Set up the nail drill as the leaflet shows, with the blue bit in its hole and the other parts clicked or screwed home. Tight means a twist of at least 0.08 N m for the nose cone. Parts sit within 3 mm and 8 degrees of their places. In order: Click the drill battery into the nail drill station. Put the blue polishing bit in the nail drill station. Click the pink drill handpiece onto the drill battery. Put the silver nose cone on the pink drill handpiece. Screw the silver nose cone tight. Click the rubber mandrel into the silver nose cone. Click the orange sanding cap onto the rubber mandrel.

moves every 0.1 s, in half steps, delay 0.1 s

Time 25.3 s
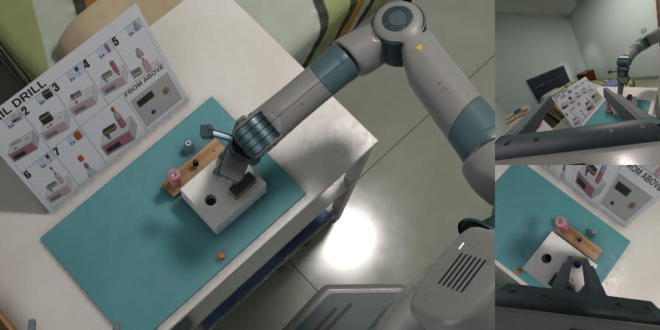C572 R491908386472596509533501594027e579832427 L431833291500507600598521499128e485892208

hold
hold
R504466501
R498436500500502502523
R468410496505510509500
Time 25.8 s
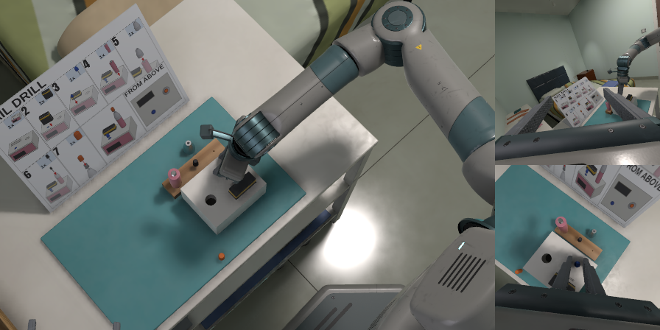C572 R491907386472596509533501594027e579831427 L431833291500507600598521499128e485892208

R435408490508520515500
R397428483511528522500
R378456478513530524500e400496447
R384492479513528524500e405512441
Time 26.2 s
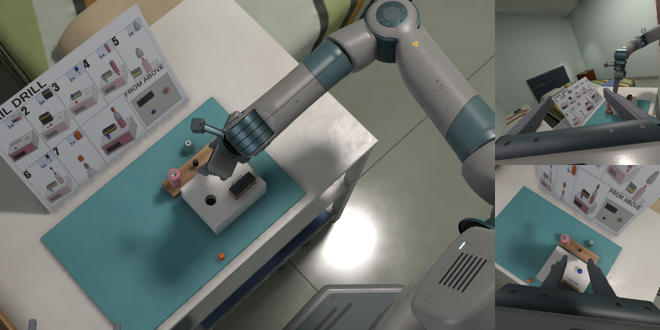C572 R482893385467593515541500591050e572826425 L431833291500507600598521499128e485892208

R405518484511524522500
R443536491508516515500
R472540496507510511500
R492530499
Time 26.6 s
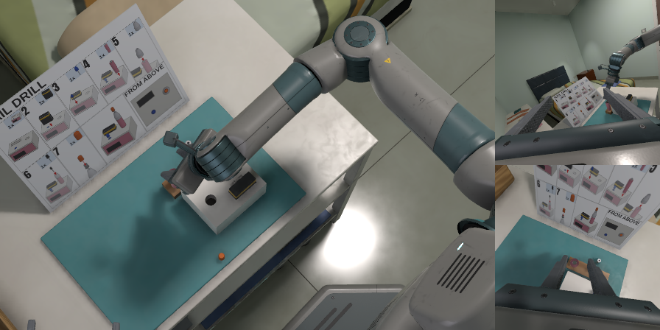C572 R465894382460588526554500584050e559829416 L431833291500507600598521499128e485892208

hold
hold
hold
hold
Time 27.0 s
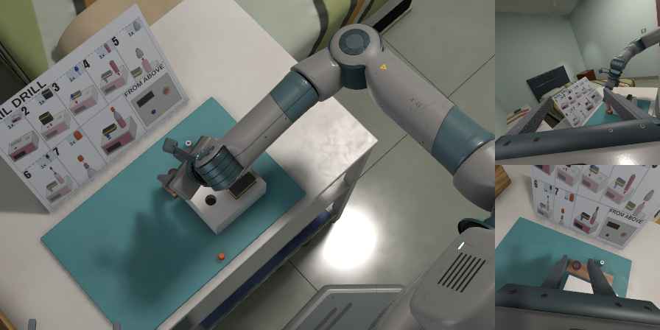C572 R463898382458586528556500583050e558832415 L431833291500507600598521499128e485892208

hold
R502520500
R502540500
R502560500
R502564500
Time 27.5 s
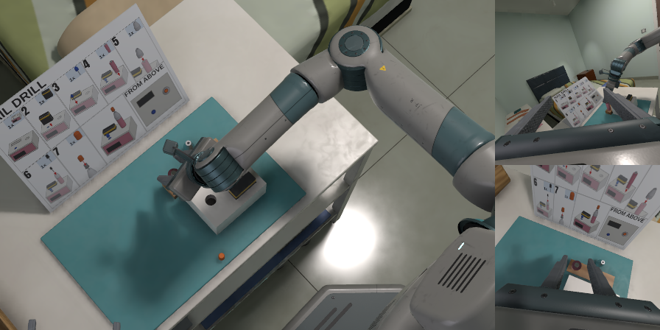C572 R463901382458586528555500583050e558834414 L431833291500507600598521499128e485892208

R502556500
R502544498
R502526498
hold
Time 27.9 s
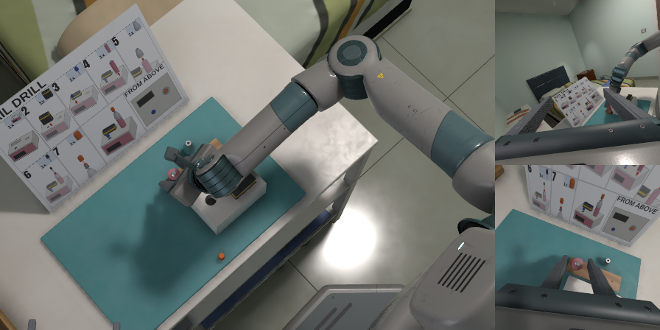C572 R463911382458586528555500583050e559840413 L431833291500507600598521499128e485892208

hold
hold
R502498500500500500460
R502498500500500500460
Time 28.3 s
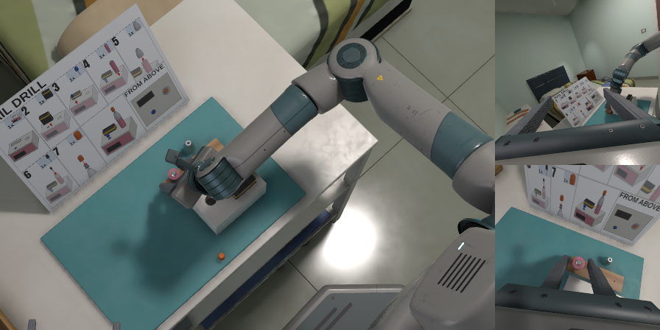C572 R463913381458586528555500583050e559841412 L431833291500507600598521499128e485892208

R502498500500500500460
R502498500500500500474
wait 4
R502480500
R502460500e499472510
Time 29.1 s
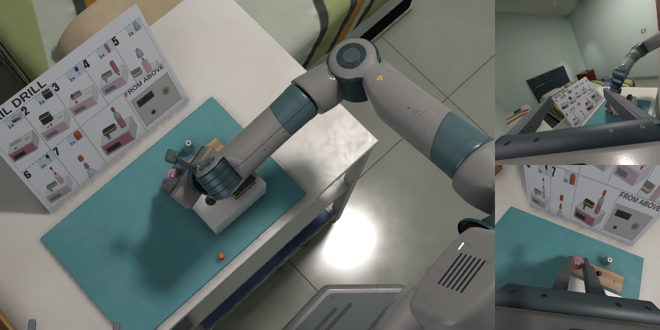C572 R463913382458586528555500583026e559841412 L431833291500507600598521499128e485892208

R504428499500492502500
R507402495498484500500
R511380491498476500500
R520370484498472500500
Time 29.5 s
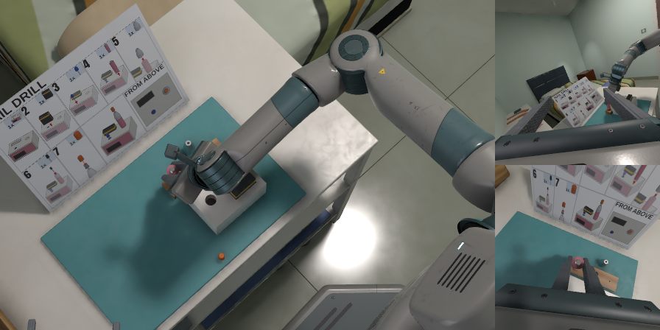C572 R463904381457586527552500585026e559835415 L431833291500507600598521499128e485892208

R540378471500470500500e528424536
R560396457500468500500e534432535
R582448446500468500500e542464532
R592500441500468500500
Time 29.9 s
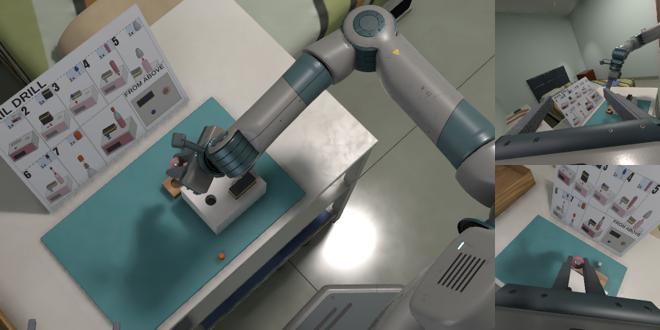C572 R468884377453586519538500593026e564822421 L431833291500507600598521499128e485892208

R582546446500472498500
R562566460500476498500
R536564474498482498500
R520552486
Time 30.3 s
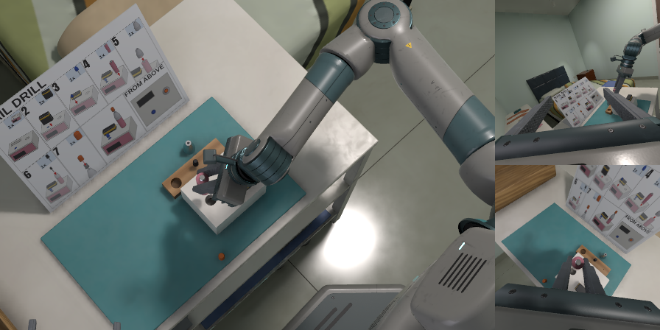C572 R481887369451586511522500598026e571825424 L431833291500507600598521499128e485892208

R511532493
hold
hold
R502500500
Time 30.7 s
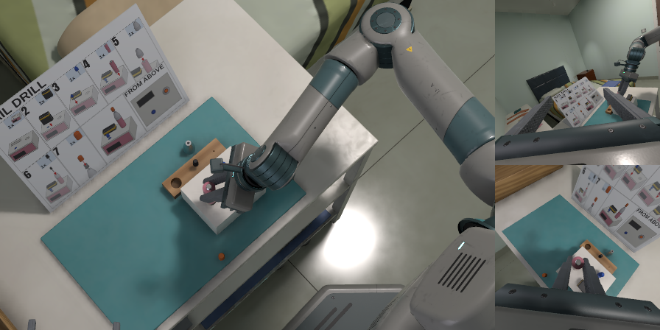C572 R483894367451587508517500599026e573829425 L431833291500507600598521499128e485892208

hold
R502498500
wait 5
R502500500
R502504500502500502500
R504506501
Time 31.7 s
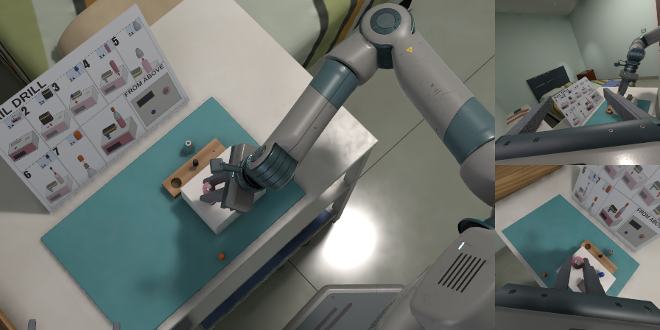C572 R483895367451587508517500599026e573830425 L431833291500507600598521499128e485892208

R504508501
R504506501
R502508500
R502508500
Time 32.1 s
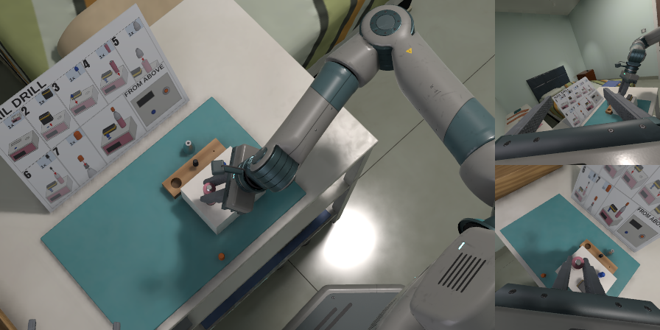C572 R483896368450586509517500599026e574831424 L431833291500507600598521499128e485892208

R502506498
R504504501
hold
hold
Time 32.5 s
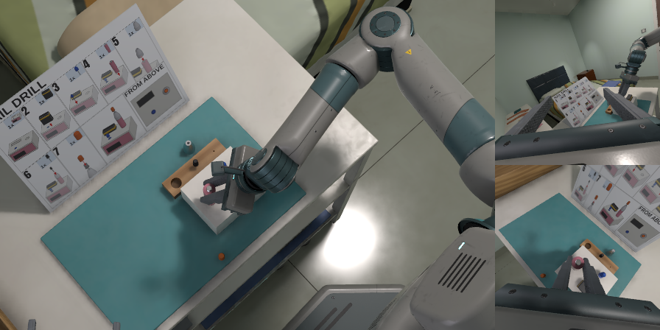C572 R483897367450586509517500599026e574832424 L431833291500507600598521499128e485892208

hold
R502510500e498500500
R502520500
R502528500
R502528500
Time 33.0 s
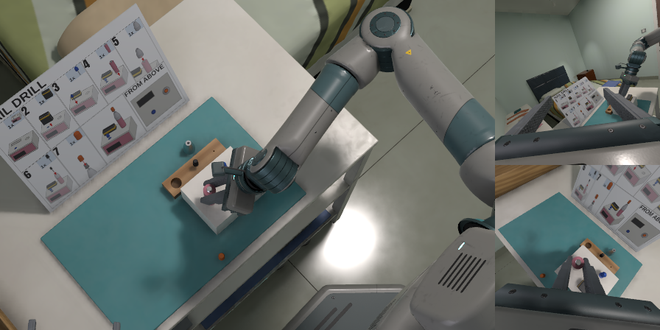C572 R483899367450586509517500599026e574832424 L431833291500507600598521499128e485892208

R502526500500500500500
R502522500
R500518500
R500522500
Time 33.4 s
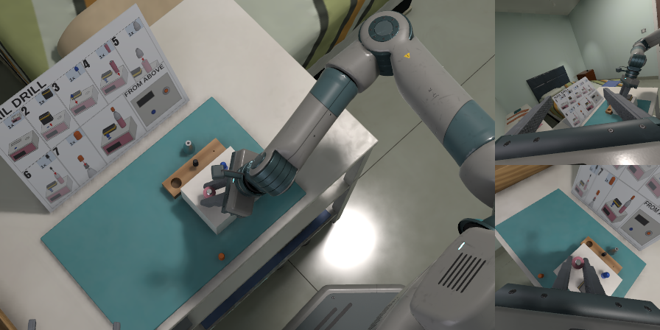C572 R483903367450586509517500599026e574835423 L431833291500507600598521499128e485892208

hold
R500518502
R502510500
R504502501
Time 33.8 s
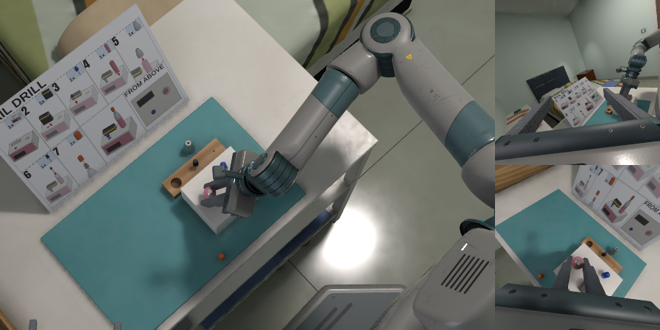C572 R483903367449586509517500599026e574836423 L432833291500507600598521499128e485892208

R504500501
hold
hold
R504498501
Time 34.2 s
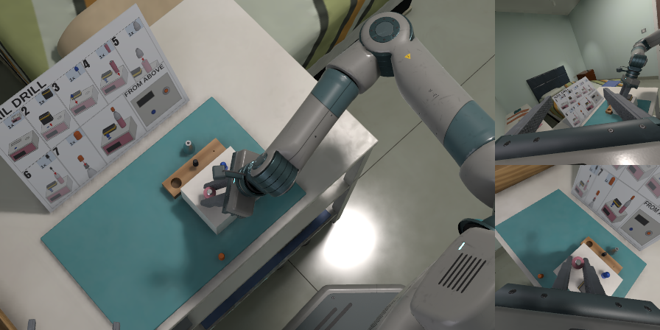C572 R483903367449586509517500599026e574836423 L431833291500507600598521499128e485892208

R504496501
hold
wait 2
R502496500500500498514
hold
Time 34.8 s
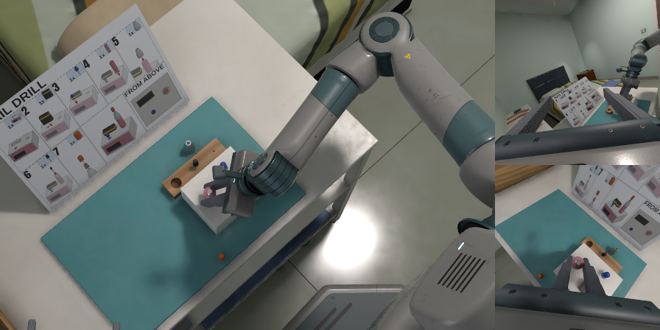C572 R483903367449586509517500599026e575836423 L431833291500507600598521499128e485892208

hold
hold
hold
hold
R504468501e497476506
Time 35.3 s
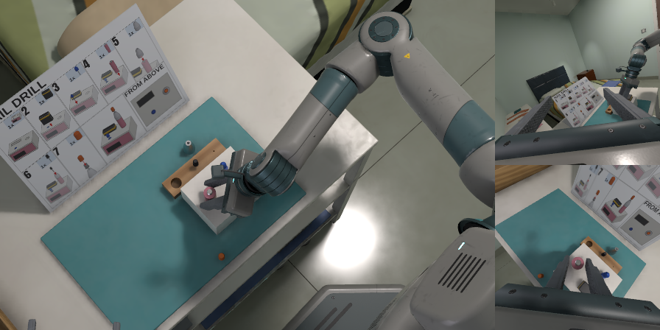C572 R483903367450586509517500599040e574835423 L431833291500507600598521499128e485892208

R504438501500498500500e495456509
R504420501502490498500e494436513
R502420500504480497510
R499436504507468495500
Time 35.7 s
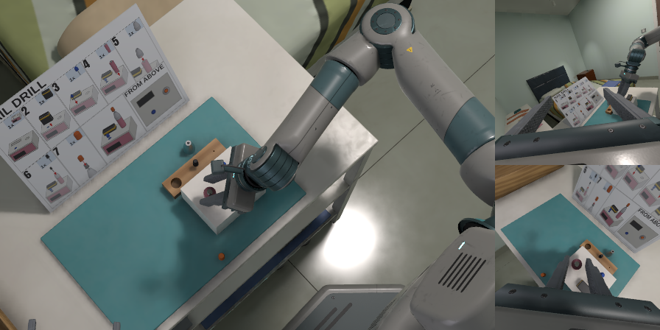C572 R483894368450586508514499599042e574830425 L431833291500507600598521499128e485892208

R497452510509460493500
R496466518511456493500
R493476523511454493500
R492484527511452493500
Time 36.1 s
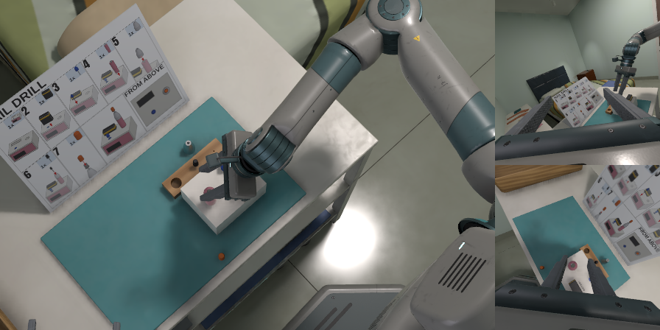C572 R482886369452588502492493599050e574820427 L431833291500507600598521499128e485892208

R490492529511452493500e507458507
R490498531511452493500
R490502533511454493500
R490506533511454493500
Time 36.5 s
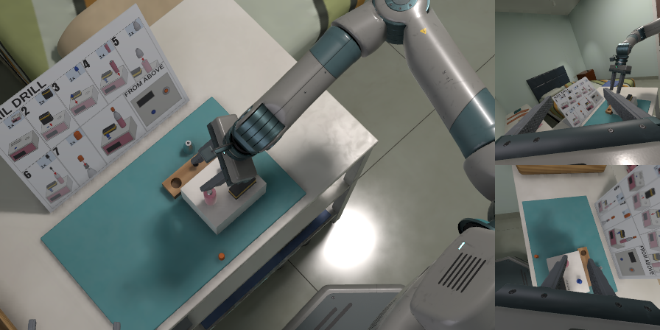C572 R480885374457590495465488593050e576813429 L431833291500507600598521499128e485893208

R490506531511454493500
R492510531511452493500
R492512529511452493500
R492512531513452494500
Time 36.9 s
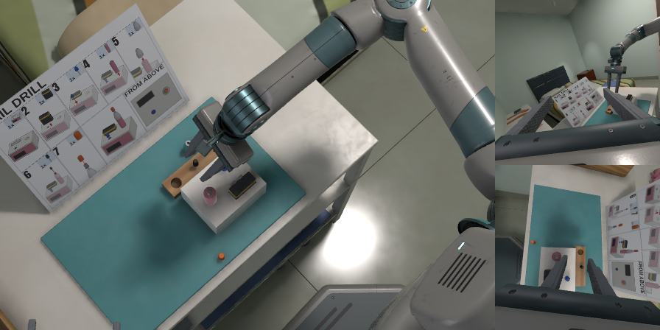C572 R478887380462592490441484579050e576810429 L431833291500507600598521499128e484893208

R492514531513452494500
R492514531513452494500
R492516531511454493500
R494518529511454493500
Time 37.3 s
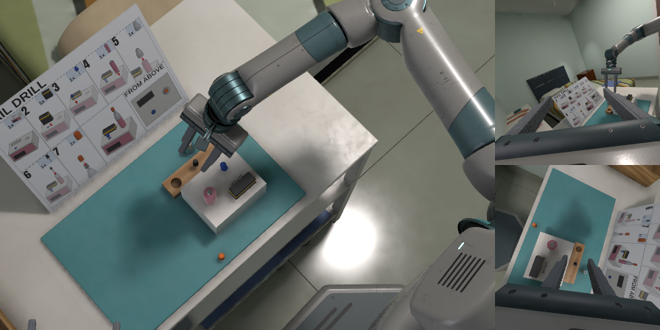C572 R477890385469594487421482558050e574810428 L431833291500507600598521499128e484893208

R494520529513454494500
R494520528513452494500
R494520528513452494500
R494522528513452492500
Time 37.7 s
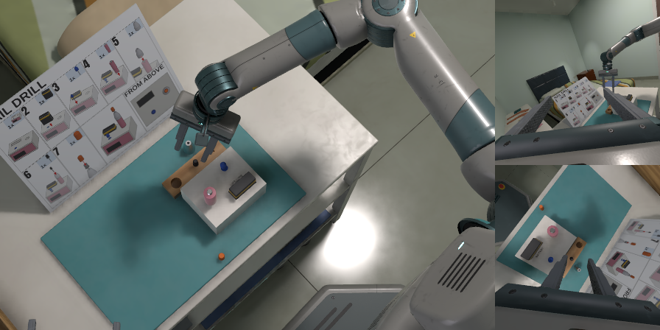C572 R475893390477596486408482534050e570811426 L431833291500507600598521499128e484893208

R494524528511454491500
R496524530511454493500
R496524528511454493500
R496526528513452494500
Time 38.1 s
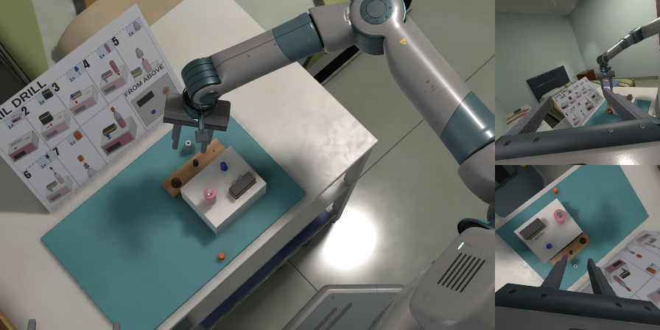C572 R474897394485598487401486507050e565813423 L431833291500507600598521499128e485893208

R495526524513452494500e461506475
R497528524513452494500
R497530522513454494500
R499532522513454494500
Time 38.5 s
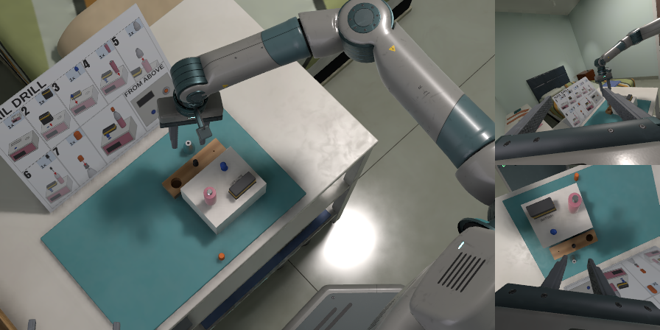C572 R473902398492599491403490478050e560814420 L431833291500507600598521499128e485892208

R499534520513454494500
R500532516513454494500
R500534512513456494500
R501534508509464495500
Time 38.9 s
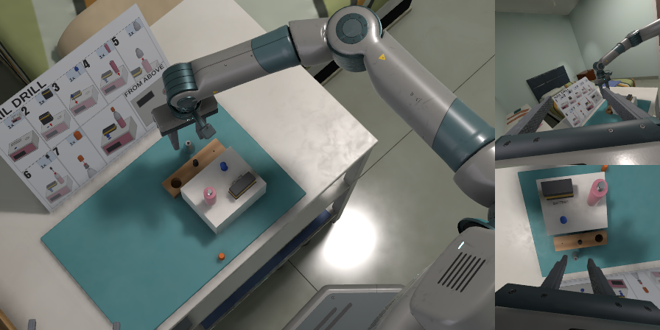C572 R472908402497600496412496453050e556816416 L431833291500507600598521499128e485892208

R501534504506476497500
R502524502
hold
R504502501502498500500
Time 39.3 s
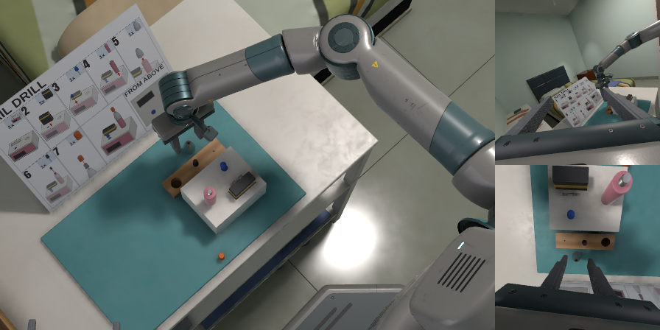C572 R472914402500600499419499441050e553819413 L431833291500507600598521499128e485892208

hold
hold
R502498500
R502508502500500500485
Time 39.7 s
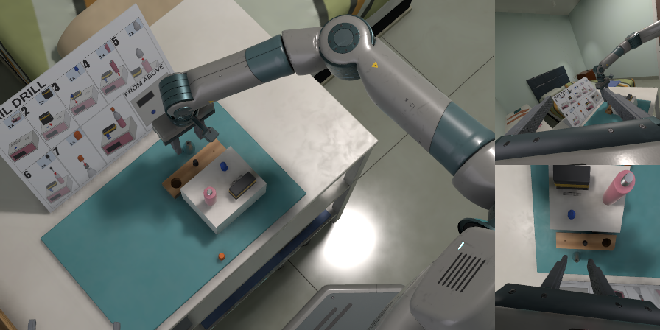C572 R472914402500600500420500441050e553820413 L431833291500507600598521499128e485892208

R501526504
R503546506
R503556504
R504556501
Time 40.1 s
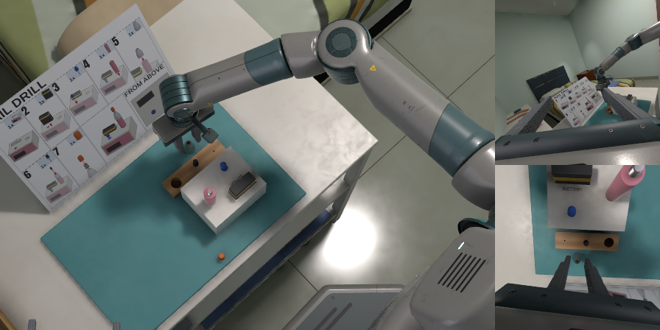C572 R472919403500600500420500441035e552822412 L431833291500507600598521499128e485892208

R502546498
R502532498
R502516500
hold
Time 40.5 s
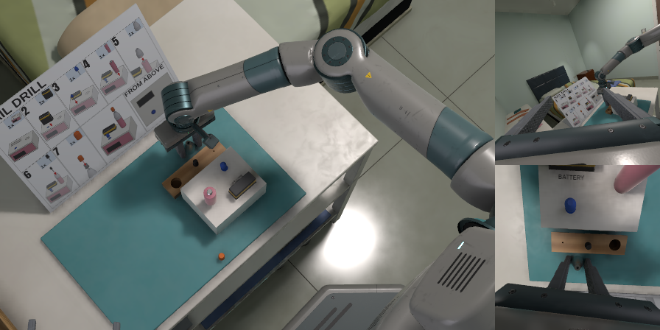C572 R472926403500600500420500441035e551827410 L431833291500507600598521499128e485892208

hold
hold
R502498500500500500465
hold
hold
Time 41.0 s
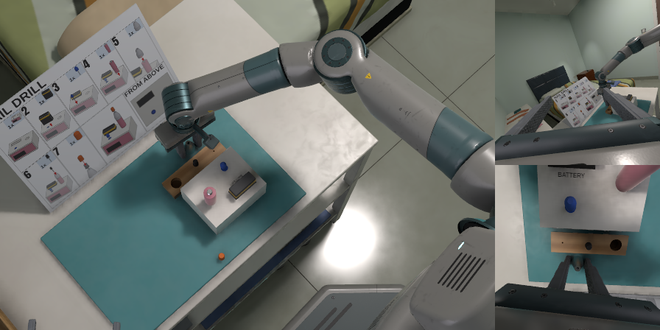C572 R472927403500600500420500441030e551828410 L431833291500507600598521499128e485892208

hold
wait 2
R504480499500496500500
R504460497500490500500
R505432493500478500500
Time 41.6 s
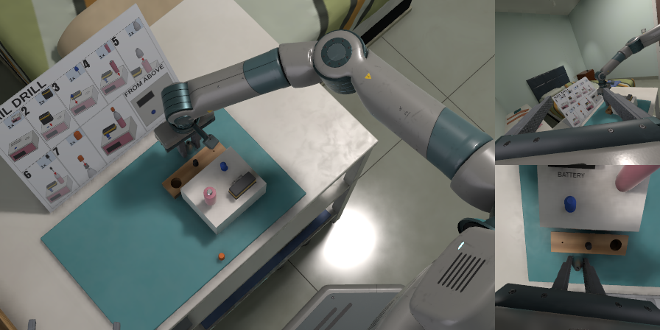C572 R472926403500600500420500440026e551828410 L431833291500507600598521499128e485892208

R508410485500468500500
R514394472500460500500
R518390458498456500500
R523392445498452500500
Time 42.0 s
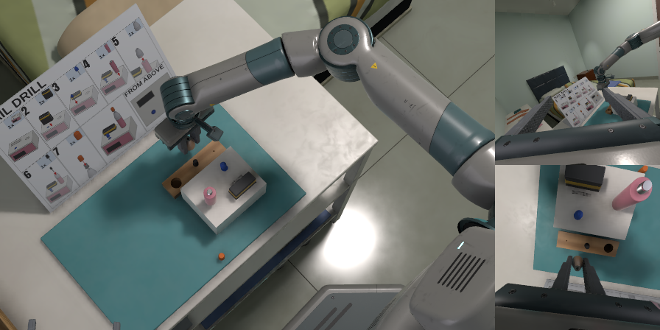C572 R473914401500600501430500428026e553819414 L431833291500507600598521499128e485892208

R527398431498452500500
R532408422500452498500
R536416412500452498500e500440500
R539430402500452498500
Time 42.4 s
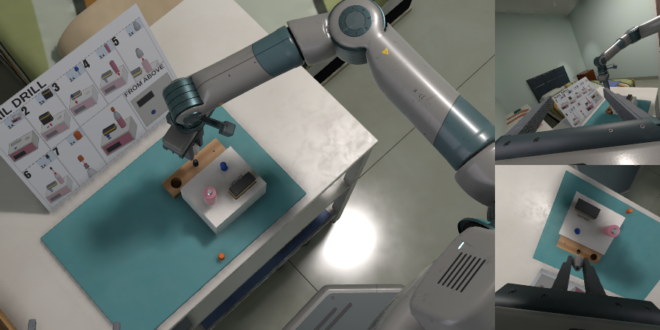C572 R476897391499600500452500412026e556809417 L431833291500507600598521499128e485892208

R539444398498454498500
R539468402498458498500
R533492416498462500500
R526516441498472500500
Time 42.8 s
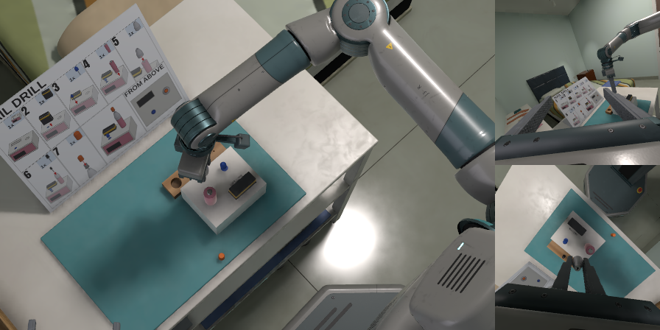C572 R482887375500600500477500403026e555801416 L431833291500507600598521499128e484893208

R514528468498482500500
R508524487
hold
hold
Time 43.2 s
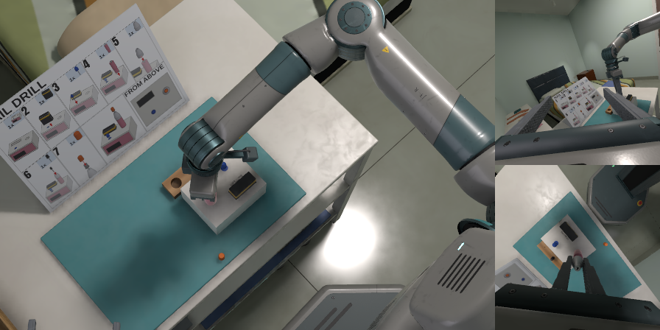C572 R485890367500600500490500401026e553803415 L431833291500507600598521499128e484893208

hold
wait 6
R502502500
R502504498
R502508498
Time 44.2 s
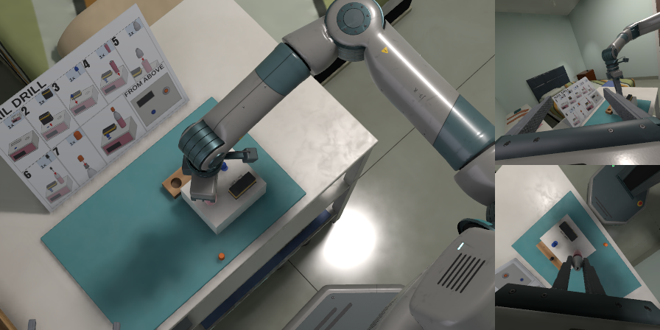C572 R485891367500600500490500401026e553803415 L431833291500507600598521499128e484893208

R502508498
R502508500
R504508501
R504508501
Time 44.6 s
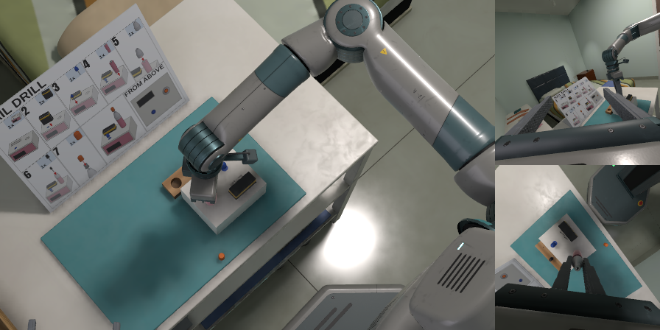C572 R485892367500600500490500401026e553805414 L431833291500507600598521499128e484893208

R504508501
hold
hold
R502502500500544500500
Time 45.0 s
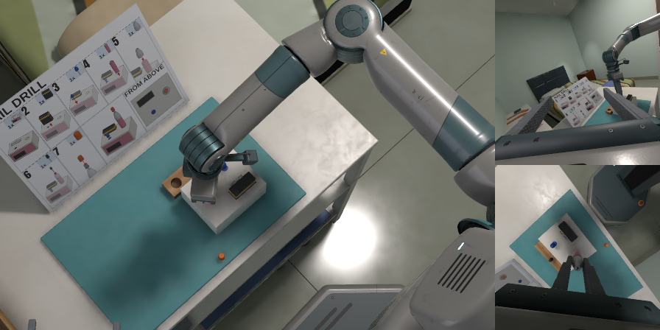C572 R485894367500600500490500400026e553805415 L431833291500507600598521499128e484893208

R502502500500588500500
R502502500500622500500e496502498
R502502500500634500500
R502502500500638500500
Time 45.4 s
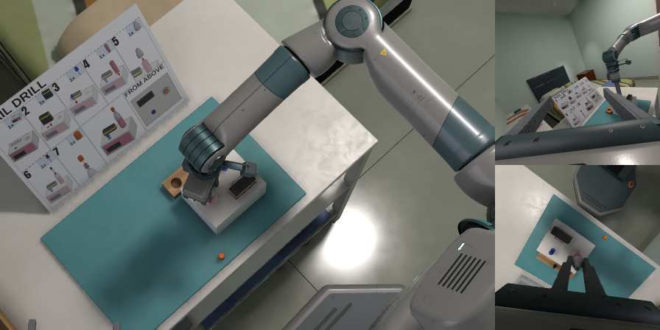C572 R485894367500600500454500411026e553805414 L431833291500507600598521499128e485892208

R502502500500640500500
R502502500500640500500e498498498
R502502500500640500500
R502502500500640500500
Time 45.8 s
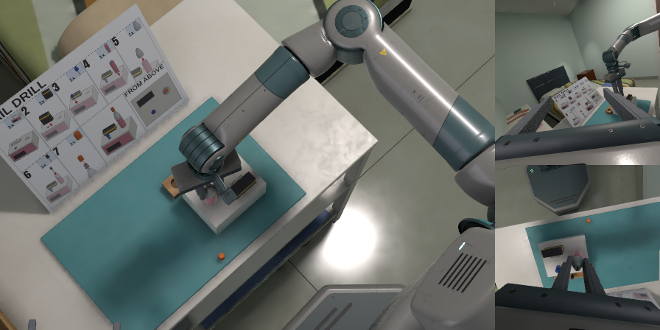C572 R485894367500600500405500470026e553805414 L431833291500507600598521499128e485892208

R502502500500640500500
R502502500500640500500
R502502500500640500500
R502502500500640500500
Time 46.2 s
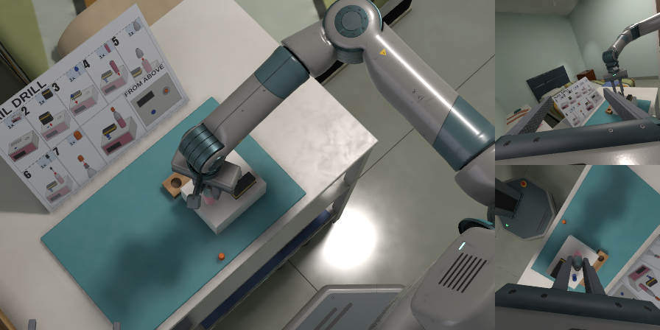C572 R485894367500600500412500547026e553805414 L431833291500507600598521499128e485892208

R502502500500640500500e498504500
R502502500500640500500
R502502500500640500500
R502502500500640500500e498502500
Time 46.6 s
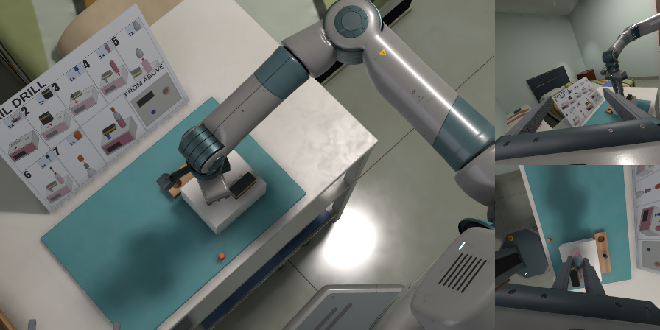C572 R485894367500600500472500596026e553805414 L431833291500507600598521499128e485892208

R502502500500640502500
R502502500500640502500
R502502500500640502500
R502502500500640500500e498502500
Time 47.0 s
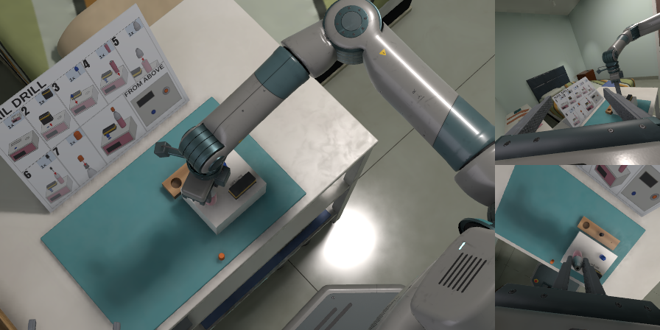C572 R485894367500600500549500587026e553805414 L431833291500507600598521499128e485892208

R502502500500640500500
R502502500500640500500
R504502501500640502500
R504502501500640502500e500504502
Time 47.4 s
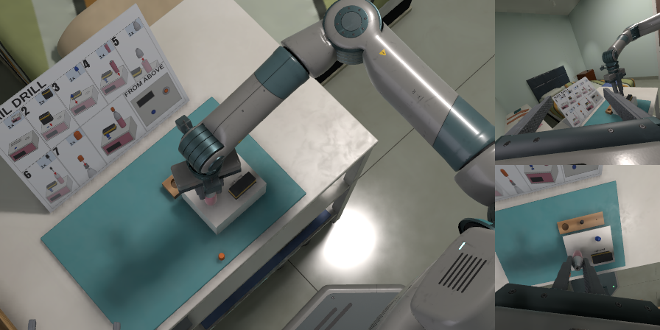C572 R485894367500600500597500526026e553805414 L431833291500507600598521499128e485892208

R502502500500634500500
R502502500500596500500
R502502500500554500500
hold
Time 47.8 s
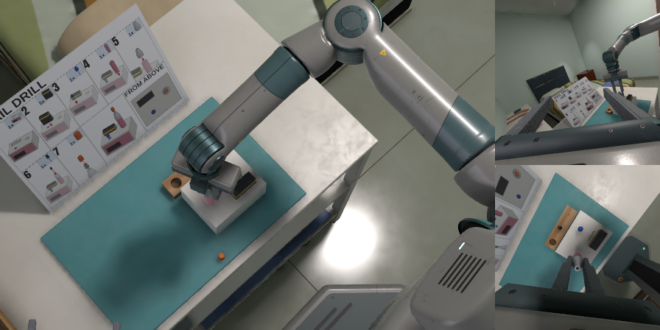C572 R485894367500600500589500455026e553806414 L431833291500507600598521499128e485892208

hold
hold
hold
R502502500500500500510
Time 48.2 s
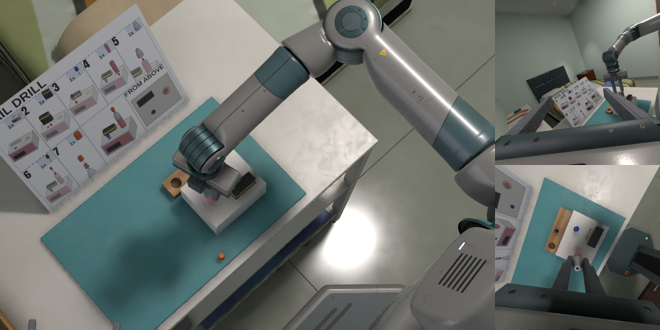C572 R485894367500600500585500447026e553806414 L431833291500507600598521499128e485892208

R502502500500500500508
hold
hold
R504496499500478502500
